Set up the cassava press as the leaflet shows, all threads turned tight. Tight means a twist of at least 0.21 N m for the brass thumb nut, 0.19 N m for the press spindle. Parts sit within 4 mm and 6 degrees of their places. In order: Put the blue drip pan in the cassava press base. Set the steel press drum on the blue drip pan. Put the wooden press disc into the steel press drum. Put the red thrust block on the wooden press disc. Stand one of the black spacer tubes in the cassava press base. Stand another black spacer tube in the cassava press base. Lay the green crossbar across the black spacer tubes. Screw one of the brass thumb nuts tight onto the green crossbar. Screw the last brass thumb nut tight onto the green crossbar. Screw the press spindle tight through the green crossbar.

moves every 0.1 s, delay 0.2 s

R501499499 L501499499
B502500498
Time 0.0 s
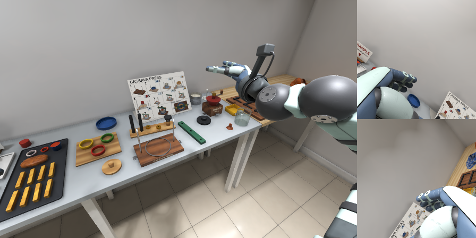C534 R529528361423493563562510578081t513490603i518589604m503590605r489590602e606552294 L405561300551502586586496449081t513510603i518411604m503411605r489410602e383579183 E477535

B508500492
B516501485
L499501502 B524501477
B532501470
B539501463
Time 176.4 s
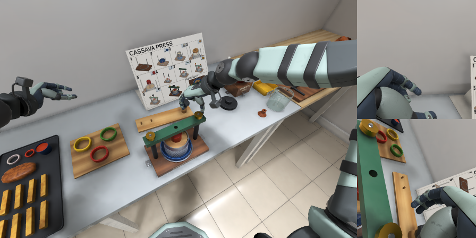C550 R515603352501600499410501543054t513503604i520570605m505570606r492534555e578524292 L412582346561557555567500426020t513483605i513438606m506464562r492466555e376560236 E495550

R502498478
R492499479t509502500
R484499484t512503500
R480498494t510506500
R481499505t504507500
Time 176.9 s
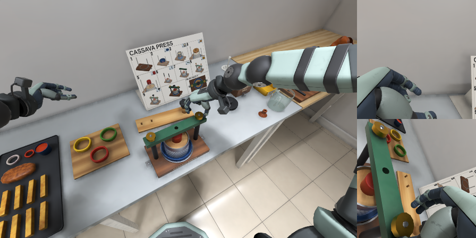C550 R516603344501600500410501543049t515508604i520570605m505570606r492534555e580522288 L412582346561557555567500426020t513483605i513438606m506464562r492466555e375560236 E495550

R489501513t497500501
R498501517t493496501
R508500516t493495501
R517500514t492494501
R523500505t490491500
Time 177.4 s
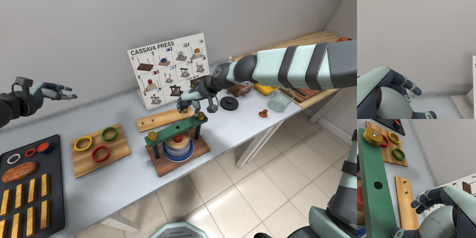C550 R511603349500600500410501543043t521514604i520570605m505570606r492534555e577523292 L412582346561557555567500426020t513483605i513438606m506464562r492466555e377560236 E495550

R523501492t490488500
R515501482t494488499
R503499479t498492499
R493499483t502500500
R487500489t504503501
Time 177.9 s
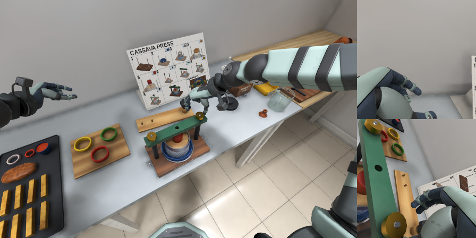C550 R518603347500600500410500544052t509506604i520570605m505570606r492534555e581522288 L412582346561557555567500426020t513483605i513438606m506464562r492466555e376560236 E495550

R485500498t504505501
R485499505t504507501
R489499512t502511500
R495499517t498514500
R505499520t494516500
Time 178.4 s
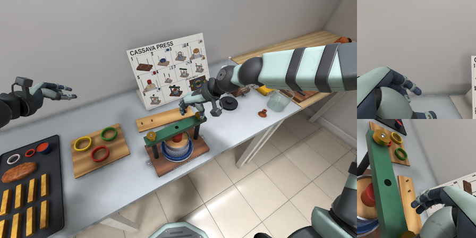C550 R511603345501600499410501544059t518499604i520570605m505570606r492534555e577522291 L412582346561557555567500426020t513483605i513438606m506464562r492466555e376560237 E495550

R515500520t487513500
R523501510e513506500
R524501494t487498500
R516499483t492494500
R506498477t496492500
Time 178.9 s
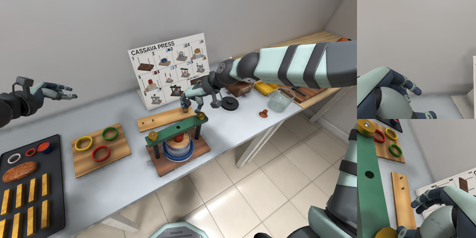C550 R517603351501600500410501544038t513519604i520570605m505570606r492534555e581524290 L412582346561557555567499426020t513483605i513438606m506464562r492466555e377560236 E495550

R504498482t502493501
R507500490t506494501
R506501496
R504500499t503499500
hold
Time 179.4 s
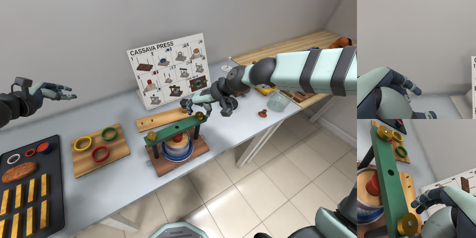C550 R521603344500600500410500544048t511509605i520570605m505570606r492534555e585522287 L412582346561557555567500426020t513483605i513438606m506464562r492466555e377560237 E495550

hold
Rt500502500i500498500m500498500
Rt500505500i500495500m500495500
Ri500495500m500495500
Rt500505500i500495500m500495500
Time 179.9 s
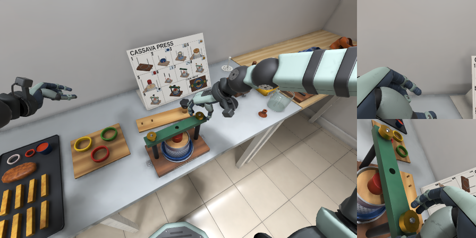C550 R521603344500600500410501544047t513509605i520569605m505569606r492534555e585522287 L412582346561557555567500426020t513483605i513438606m506464562r492466555e376560237 E495550

R501500499t500504500i500495500m500494500
Rt500504500i500495500m500495500
Rt500504500i500495500m500494500
Rt500504500i500495500m500494500
Rt500504500i500495500m500494500
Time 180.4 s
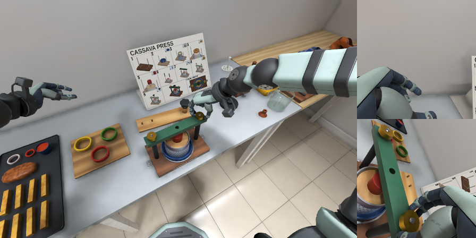C550 R521603344500600500410501544032t513516605i520560605m505560606r492534555e585522287 L412582346561557555567500426020t513483605i513438606m506464562r492466555e376560236 E495550

Rt500505500i500499500m500500499
Rt500506499i500497499m500496498
Rt501517495i499492497m500491496r500500498
Rt502526490i498486495m500485494
Rt503528489i498486495m499484493r500500497
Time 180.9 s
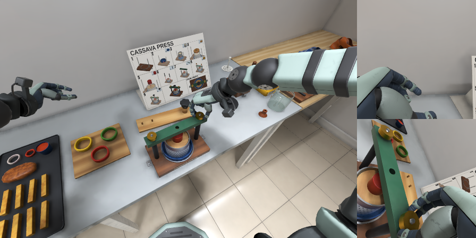C550 R521603344501600500410501544025t513520605i520557605m505558605r492534555e585522287 L412582346561557555567500426020t513483605i513438606m506464562r492466555e377560236 E495550

R501499499500502500500i498485496m499484494
R502499499500510500500i498486496r500500498
R502499500500518500500r500500498
R502499500501522500500m500484493r500500498
R502499499501523500500
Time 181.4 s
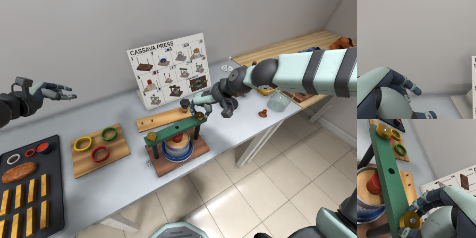C550 R521603344500600499415501552023t513521604i521556605m505557605r492534552e585521286 L412582346561557555567500426020t513483605i513438606m506464562r492466555e377560236 E495550

R502499499500523500500r500500498
R502499499500523499500
R502499499500523499500
R502499499500523500500r500501498
R502499499500523500500
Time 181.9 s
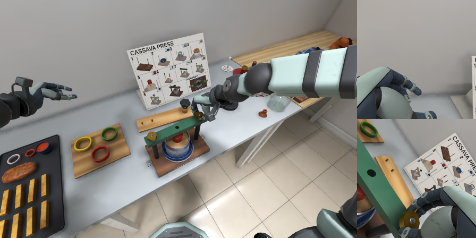C550 R521603344501600500445500583023t513521604i521556605m505557605r492534549e578516283 L412582346561557555567500426020t513483605i513438606m506464562r492466555e377560236 E495550

R502499499500524500500
R502499499500523500500
R502499499500522500500r500501500
R502498499500517500500
R502498499501511499500
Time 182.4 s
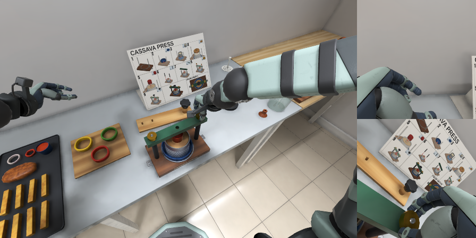C550 R521603344500600500484500599023t513521604i521556605m506557605r492535547e566512283 L412582346561557555567500426020t513483605i513438606m506464562r492466555e377560237 E495550

R503499499500508500500
R503498499500508500500e493501503
R503498499500508500500
R503499499500508500500
R503498499500508500500
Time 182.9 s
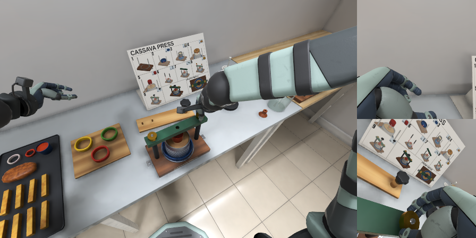C550 R521603344500600500504500600023t512521604i521555605m506557605r492536547e560511283 L412582346561557555567500426020t513483605i513438606m506464562r492466555e377560236 E495550

R503498499500508500500
R503499499500508500500t506528489
R503498499500508500500
R502499498500497500500
hold
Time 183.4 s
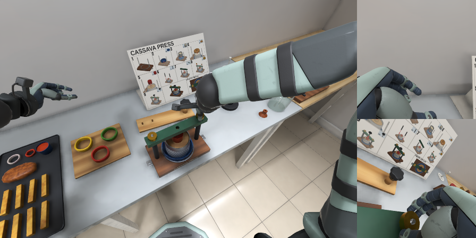C550 R521603344500600500519500598023t511521604i521555605m506557605r492536547e555511283 L412582346561557555567500426020t513483605i513438606m506464562r492466555e377560236 E495550

R502499499
hold
hold
R502499499500505500500
R502499499500510500500
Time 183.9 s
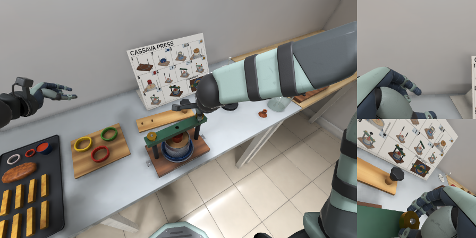C550 R521603344500600500514500599023t512521604i521555605m506557605r492536547e557511283 L412582346561557555567500426020t513483605i513438606m506464562r492466555e377560236 E495550

R502499499500512500500t507529489
R502499499500511500500
R502499498500511500500
R502499498500511500500
R502499498500507500500
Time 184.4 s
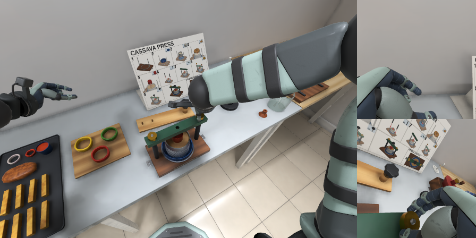C550 R521603344500600500531500595023t511521604i521555605m506557605r492536547e551512283 L412582346561557555567500426020t513483605i513438606m506464562r492466555e377560237 E495550

R502499498500503500500
hold
Rt510529489
Rt508522493i497490497m499487495
Rt503508498i499497499m499495498
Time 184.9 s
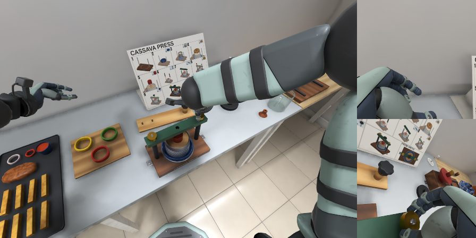C550 R521603344500600500538500592023t511521604i521555605m506557605r492536547e549512283 L412582346561557555567500426020t513483605i513438606m506464562r492466555e377560236 E495550

Rt499500500i500501500m500501500
Rt500499500
hold
R502499499t501499500i500501500m500500499
Rt501497500i500502500m500502500
Rt501494500i499507500m500506500r500499502
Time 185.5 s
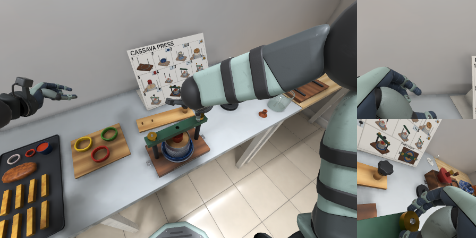C550 R521603344500600500539500592028t510518604i521558605m506559606r492536547e549512283 L412582346561557555567500426020t513483605i513438606m506464562r492466555e377560236 E495550

Rt501492500i499510500m500509500r500499504
Rt501492500i499510500m499509500r500498505
Rt501495500r500499505
Rr500499504
hold
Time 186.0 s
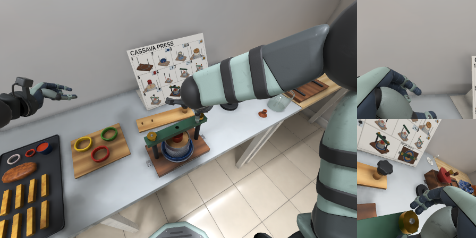C550 R521603344500600500539500592048t512509604i520569605m505570606r492534553e548512284 L412582346561557555567500426020t513483605i513438606m506464562r492466555e377560237 E495550

Rt501500500
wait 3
R501499499
R501497499
R501488499
R501480499
R501482500500497500500
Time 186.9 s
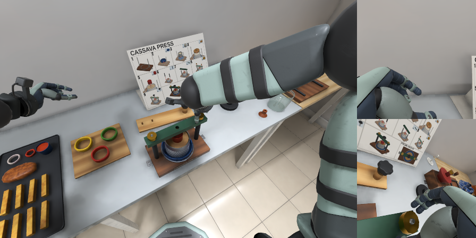C550 R521602344500600500539500592049t513509604i520570605m505570606r492533555e549511282 L412582346561557555567500426020t513483605i513438606m506464562r492466555e377560237 E495550

R501488503500494500500
R500492508500490501500
R499493513500486501500
R499493515500483500500
R498492516500482500500
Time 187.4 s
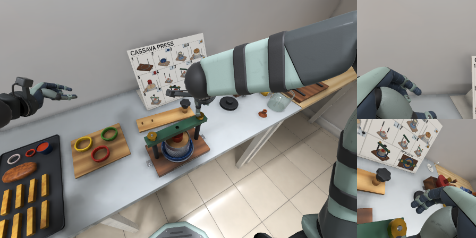C550 R520595347500600500528500596049t513509604i520570605m505570606r492533555e554509281 L412582346561557555567500426020t513483605i513438606m506464562r492466555e377560237 E495550

R497492517500482500500
R497493517500482500500
R498493517500481501500
R498493518500481501500
R498494518500481501500
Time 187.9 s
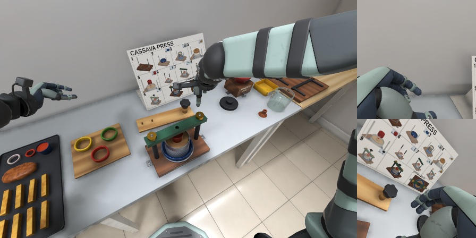C550 R518591356500600500494500600049t513509604i520570605m505570606r492533555e561512283 L412582346561557555567500426020t513483605i513438606m506464562r492466555e377560237 E495550

R498494518500481500500
R497494517500481500500
R497494518501482501500
R498494518501483501500
R499494517500483500500
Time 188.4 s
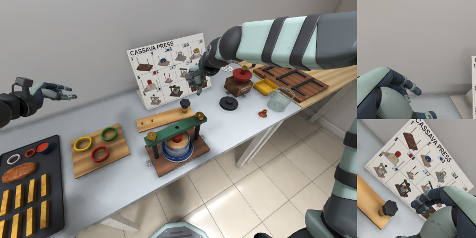C550 R516588367500600500459500591049t513509604i520570605m505570606r492533555e565517289 L412582346561557555567500426020t513483605i513438606m506464562r492466555e377560236 E495550

R499495513500486500500
R499497508500490501500
R500498503
R501499500500499500500
hold
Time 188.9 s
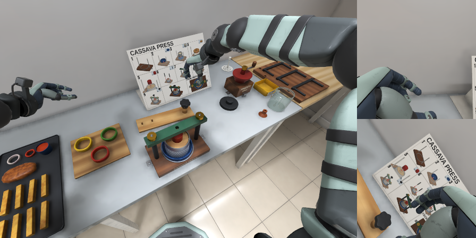C550 R515585374500600500437500578049t513509604i520570605m505570606r492533555e565521294 L412582346561557555567500426020t513483605i513438606m506464562r492466555e377560236 E495550

hold
hold
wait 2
R501500500
hold
hold
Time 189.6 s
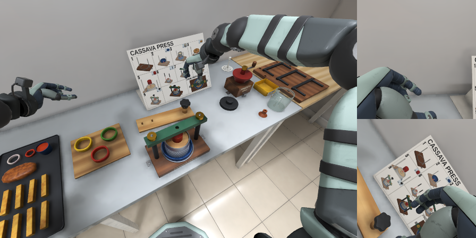C550 R514585375500600500437500578049t513509604i520570605m505570606r492533555e564521294 L412582346561557555567500426020t513483605i513438606m506464562r492466555e377560236 E495550

hold
R501499499
R500498502500498499500e499506505
R498496506501494498500e497510510
R497495510501491498500e494514513
R496495513500489499500e491518516
